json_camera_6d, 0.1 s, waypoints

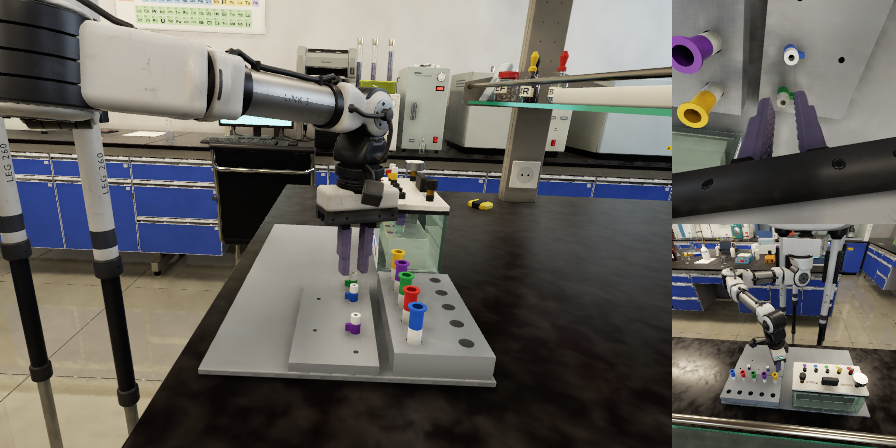R 26 62 627, -5 95 30, -93 7 -37, 20. Base. Camera 302, 4 -95 -30
{"arm": {"position": [0.026, 0.062, 0.627], "rotation": [0.369, 0.298, -0.881, -0.928, 0.070, -0.365], "gripper": 0.020}, "base": [0.000, 0.000, 0.000]}

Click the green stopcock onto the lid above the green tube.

{"arm": {"position": [0.026, 0.072, 0.630], "rotation": [0.368, 0.298, -0.881, -0.929, 0.079, -0.362], "gripper": 0.020}, "base": [-0.001, 0.000, 0.000]}
